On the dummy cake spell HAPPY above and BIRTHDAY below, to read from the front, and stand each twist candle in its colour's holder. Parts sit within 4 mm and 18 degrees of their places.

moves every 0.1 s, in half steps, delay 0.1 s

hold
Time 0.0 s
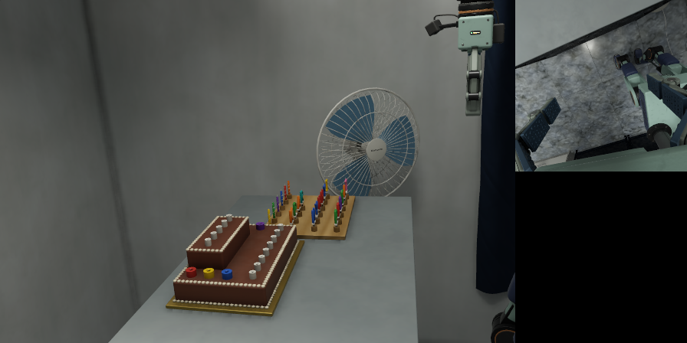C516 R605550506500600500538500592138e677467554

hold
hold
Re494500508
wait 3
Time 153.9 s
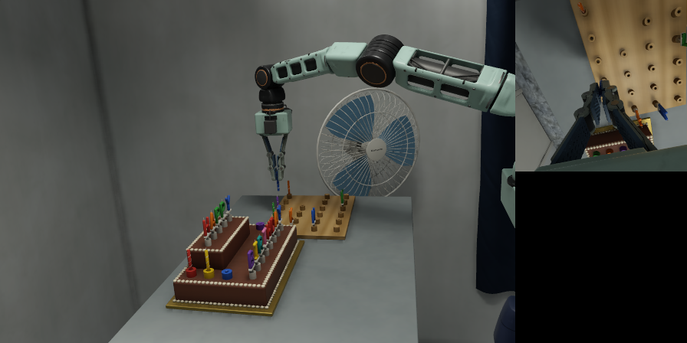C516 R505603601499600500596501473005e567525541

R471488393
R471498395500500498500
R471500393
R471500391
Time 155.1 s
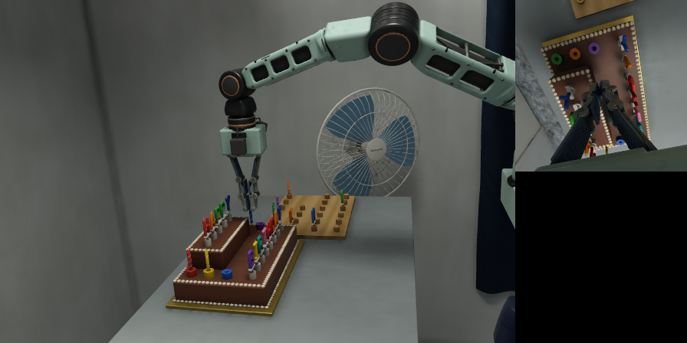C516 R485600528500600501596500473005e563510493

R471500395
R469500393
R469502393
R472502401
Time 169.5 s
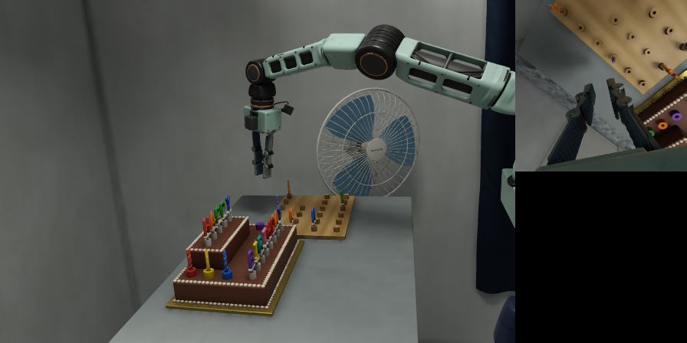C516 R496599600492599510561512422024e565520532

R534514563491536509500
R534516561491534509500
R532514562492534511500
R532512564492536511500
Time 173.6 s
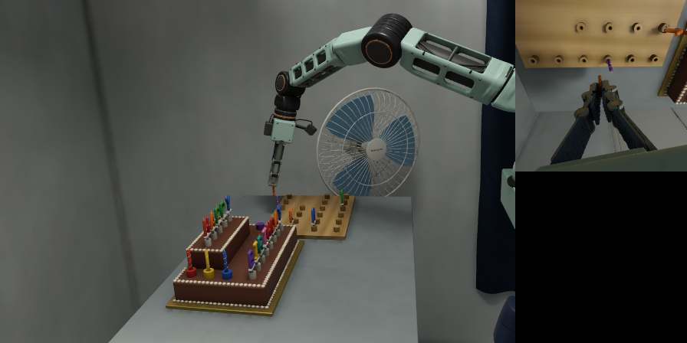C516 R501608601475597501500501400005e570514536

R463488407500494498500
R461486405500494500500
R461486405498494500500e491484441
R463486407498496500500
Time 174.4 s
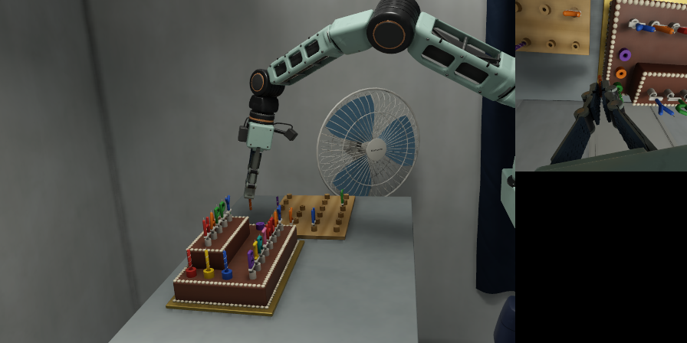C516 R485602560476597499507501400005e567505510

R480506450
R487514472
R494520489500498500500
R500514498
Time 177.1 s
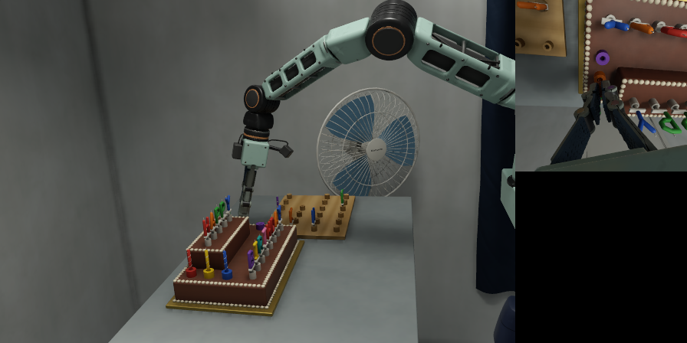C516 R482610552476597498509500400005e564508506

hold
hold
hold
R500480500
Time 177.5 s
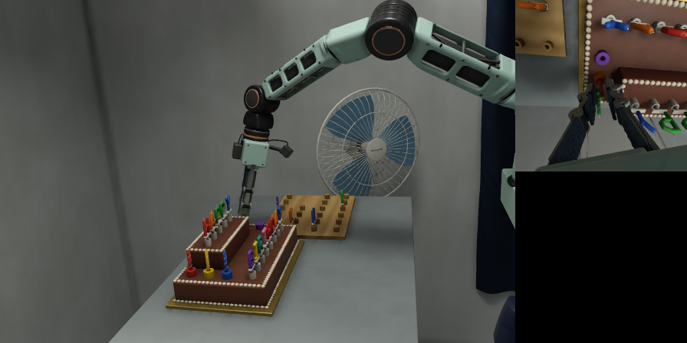C516 R482610552476597498509500400018e564508506

R500456502502500500506
R506436515502490498500
R515430530503478495500
R521448545503468493500
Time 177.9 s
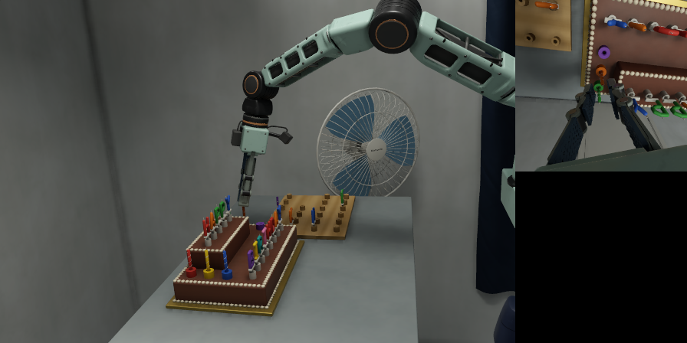C516 R483598555477597498517502401024e567504507

R522470547503464493500
R522490549505464493500
R522498547505464495500
R524502547505464495500
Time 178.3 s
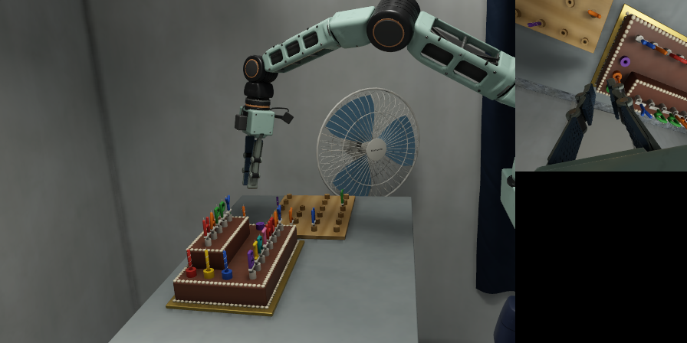C516 R488594564483598496540503408024e568505514

R524506549505466493500
R524508549505466493500
R522510547503464495500
R524510549505464495500
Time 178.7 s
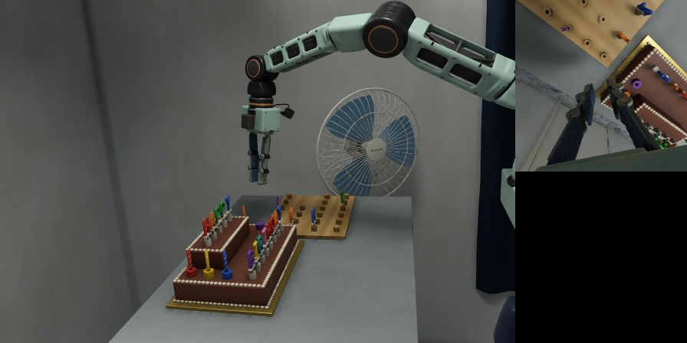C516 R493596576489599495566504425024e568509524

R524510549505464493500
R522512547505464493500
R522514549505464495500
R522518549505466495500
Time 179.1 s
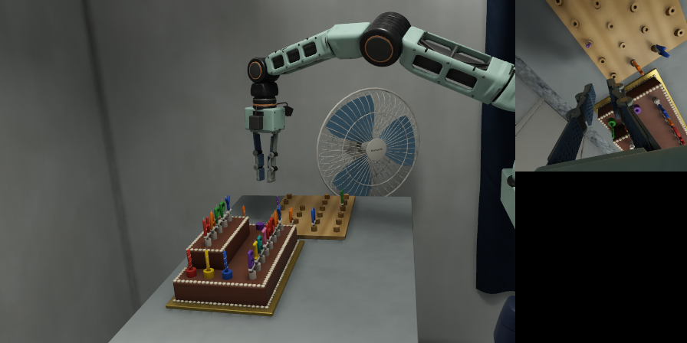C516 R498598585494600497582503443024e568513530

R524522547505466495500
R521534543505466493500
R519544542505470495500
R513546528504480497500
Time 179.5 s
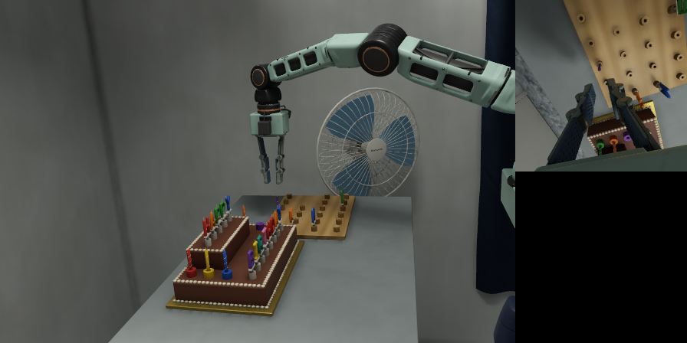C516 R503604595499600499594501466024e568519537

R506538513502490498500
R503524504
hold
hold
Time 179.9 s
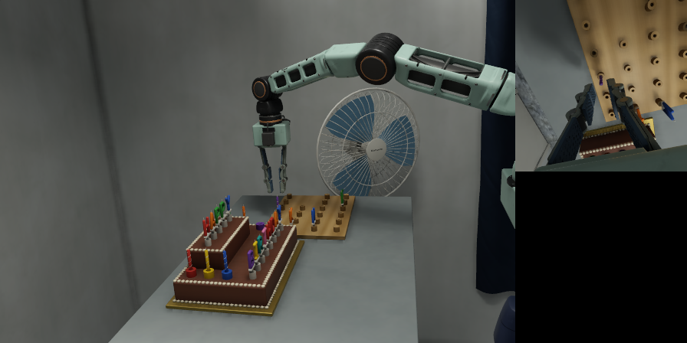C516 R504611598501600500596499473024e567524539

hold
R500524500
R500546500
R500548500
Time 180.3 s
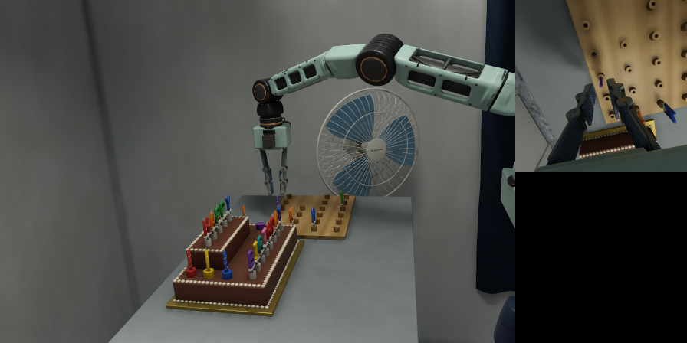C516 R504614598501600500596500472024e567524539

R498534500500500502500
R500520500
R500510500
hold
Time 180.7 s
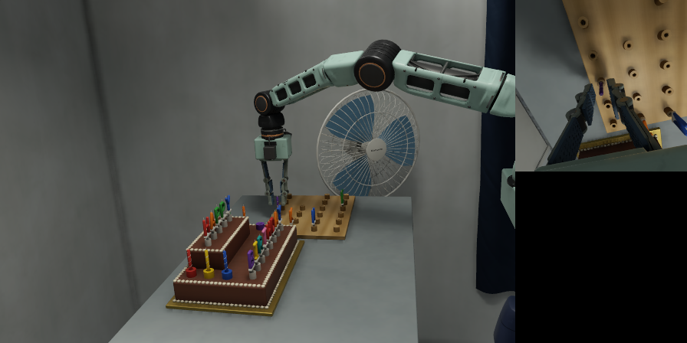C516 R504621598500600500596500473024e566527540

hold
R500500500500500500476
hold
hold
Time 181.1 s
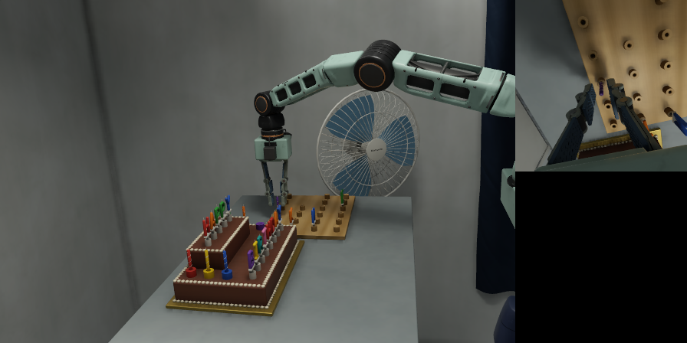C516 R504621598500600500596500473020e566527540

hold
hold
hold
R500496500
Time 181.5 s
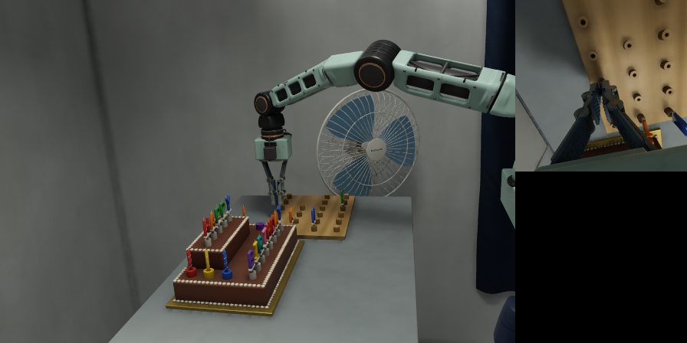C516 R504621598500600500596500473005e566528540

R500478498
R499458492
R490450463
R481452432
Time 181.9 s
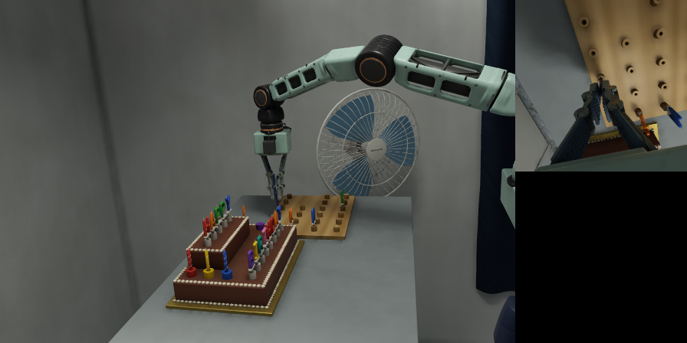C516 R504615597500600500596501472005e566525539

R476462409
R474470399e491458429
R474476397
R473476393
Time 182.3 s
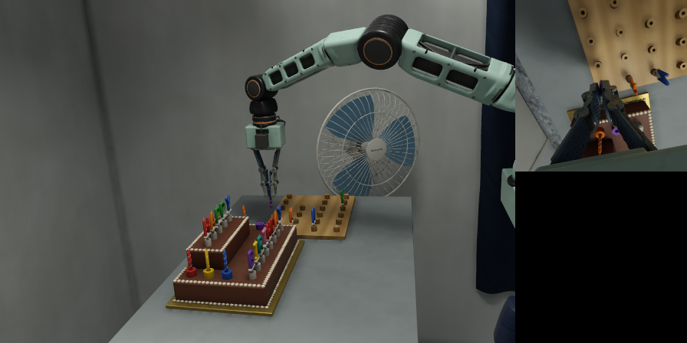C516 R498607576500600501596501472005e565514526

R477478402
R478480408
R480488424
R484498440
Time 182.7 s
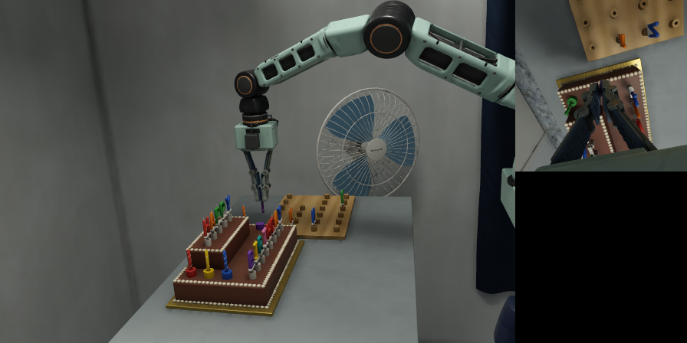C516 R492603554500600501596501473005e565507510

R490510463
R496518485
R499516496
hold
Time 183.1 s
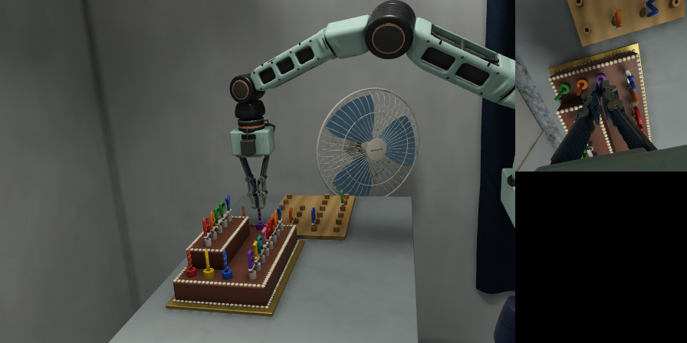C516 R491605549500600500596500472005e565508508

hold
hold
R498502502
R498504502
R498508500
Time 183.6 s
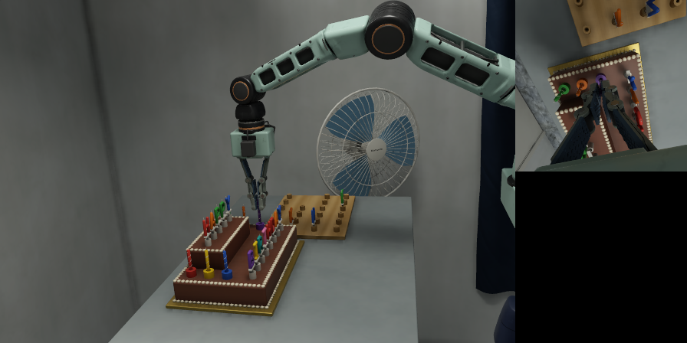C516 R491605549500600500596500473005e564508508

R500510500
R500510500
R500510500
R500512500
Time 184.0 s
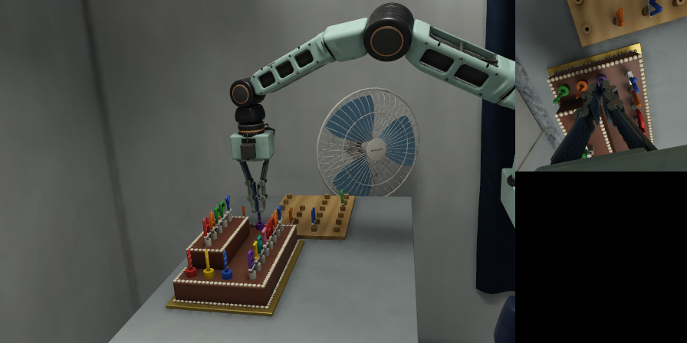C516 R491607549500600500596500473005e564509508

R500514500
R500514500
R500512500
R500510500
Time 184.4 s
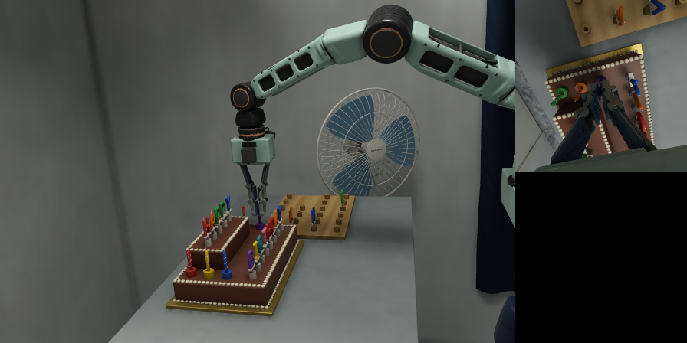C516 R491610549500600500596500472005e563510508

hold
hold
R500500500
hold
hold
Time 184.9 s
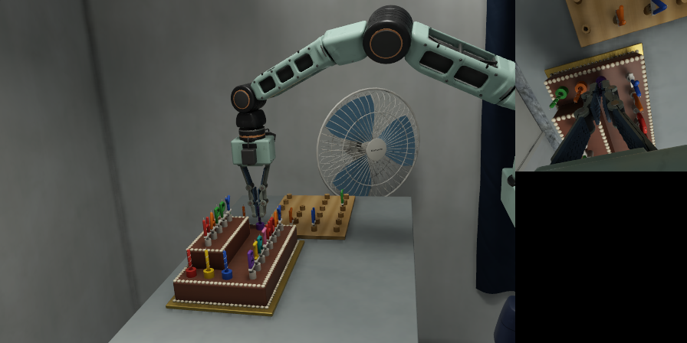C516 R491610549500600500596500472005e563510508

hold
R500500500500500500518
hold
hold
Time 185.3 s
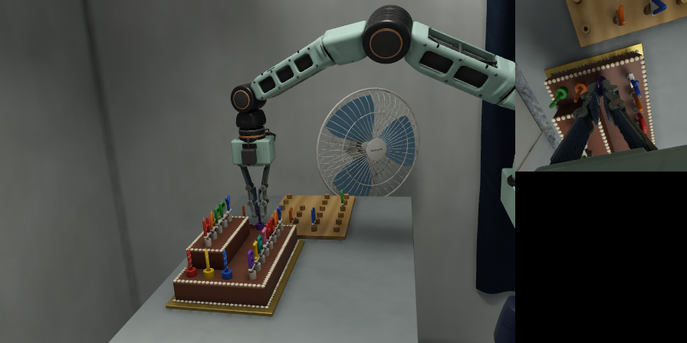C516 R491610549500600500596500472013e563510508

hold
R498492500
R498472500
R506448501
